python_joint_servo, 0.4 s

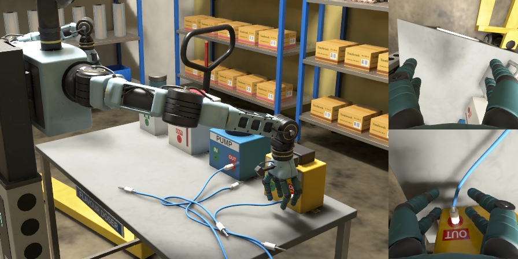R joints 85 68 -106 60 99 -69 -93, 487 -557 852, 5 -1 -100, 11 99 0, 44, tips 18 -30 131, 19 30 131, -19 29 131, -19 -29 131. L joints 133 98 -117 127 -85 105 46, 335 383 1028, 0 0 -100, 97 26 0, 112, tips 19 66 131, 19 -66 131, -19 -66 131, -19 66 131. Torso joints 697. Base. Camera -507 -1515 1568, 55 76 -34, 81 -58 -1
right.servo_j([1.479, 1.192, -1.842, 1.047, 1.726, -1.199, -1.627])
right.gripper.move(0.044)
right.move_thumb(0.018, -0.030, 0.131)
right.move_index(0.019, 0.030, 0.131)
right.move_middle(-0.019, 0.029, 0.131)
right.move_ring(-0.019, -0.029, 0.131)
left.servo_j([2.314, 1.710, -2.048, 2.221, -1.487, 1.836, 0.805])
left.gripper.move(0.112)
left.move_thumb(0.019, 0.066, 0.131)
left.move_index(0.019, -0.066, 0.131)
left.move_middle(-0.019, -0.066, 0.131)
left.move_ring(-0.019, 0.066, 0.131)
torso.move(0.697)
base.move(0.000, 0.000, 0.000)

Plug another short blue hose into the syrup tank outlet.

right.servo_j([1.506, 1.223, -1.837, 1.092, 1.706, -1.226, -1.602])
right.gripper.move(0.040)
right.move_thumb(0.018, -0.029, 0.131)
right.move_index(0.019, 0.028, 0.131)
